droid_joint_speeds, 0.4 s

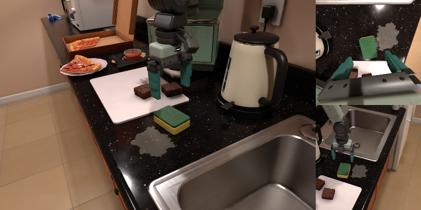R joints -31 41 -25 125 46 23 93, 382 34 121, 0 0 -100, 82 -57 0, 94. Camera 899 171 391, -81 -28 -52, -29 95 -5

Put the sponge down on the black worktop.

done
